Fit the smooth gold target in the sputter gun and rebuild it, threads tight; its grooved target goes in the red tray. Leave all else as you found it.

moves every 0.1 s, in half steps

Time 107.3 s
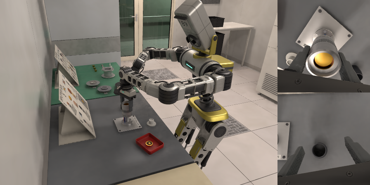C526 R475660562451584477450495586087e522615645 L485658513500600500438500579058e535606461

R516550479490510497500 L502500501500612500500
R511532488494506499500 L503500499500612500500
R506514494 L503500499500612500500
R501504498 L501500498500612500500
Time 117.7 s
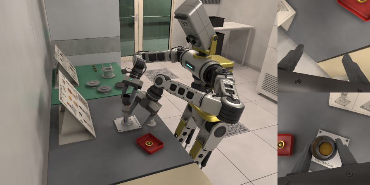C526 R485644512465583457423500564051e504612606 L499638453447584490569536438084e586601417

R501506498
R501506498
R500506500
hold
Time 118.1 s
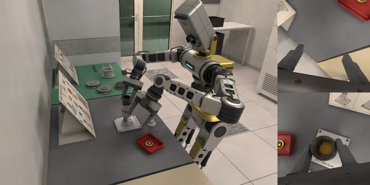C526 R485645512465583457423500564051e504612606 L499638453447584490569536438084e586601417

R500502500
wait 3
R500500500
R500502500
R500504500
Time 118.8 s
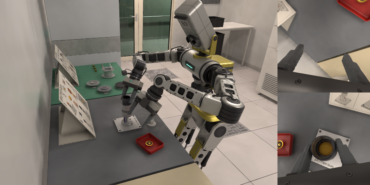C526 R485646512465583457423500564051e504613606 L499638453447584490569536438084e586601417

R500506500
R500506500
hold
hold
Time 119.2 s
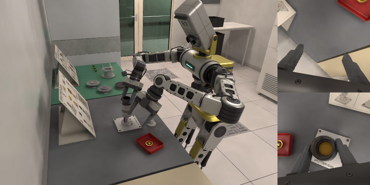C526 R485647512465583457423500564051e504613606 L499638453447584490569536438084e586601417

hold
R500502500500500500534
hold
hold
hold
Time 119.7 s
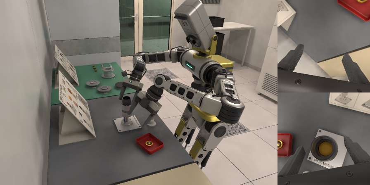C526 R485647512465583457423500564085e504613606 L499638453447584490569536438084e586601417

R502496501
R502488501
R501474503
R503458504
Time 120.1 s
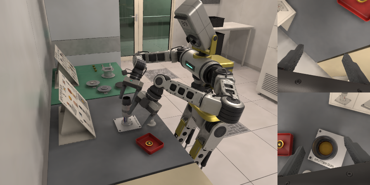C526 R485644512465583457423501564085e504612606 L499638453447584490569536438084e586601417

R503450511500502500504
R504452522502504501500
R500460543502508501506
R497470566501514498500
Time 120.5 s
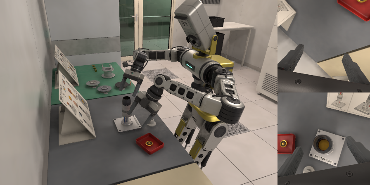C526 R486634517463583459425500566094e504607610 L499638453447584490569536438084e586601417

R494480585502518496505
R493488598502522496500
R493490598501522498500e526488575
R494492592504520497500e528486571 Le500494500
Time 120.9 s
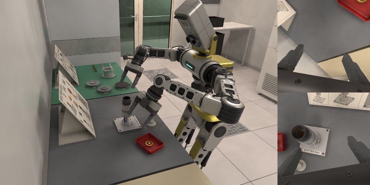C526 R484631537459584465436501577099e508605625 L499638453447584490569536438084e586601417

R494492576504516497500
R497496553501512498500
R498498529
R499500511
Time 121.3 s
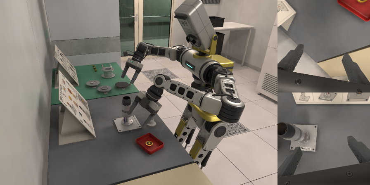C526 R484629549457585470443501582099e513604635 L499638453447584490569536438084e586600417

R499500502
hold
R500500500500502500500
hold
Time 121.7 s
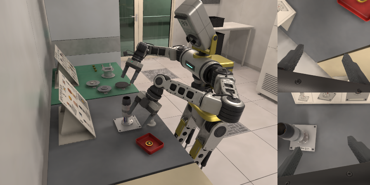C526 R484629550457585470444501583099e513604635 L499638453447584490569536438084e586600416

hold
hold
hold
hold
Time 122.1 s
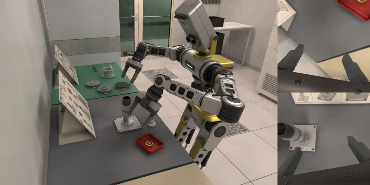C526 R484629550457585470444500583099e513604635 L499638453447584490569536438084e586600416

hold
hold
hold
hold
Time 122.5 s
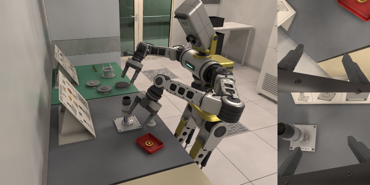C526 R484629550457585470444500583099e513604635 L499638453447584490569536438084e586600416

done
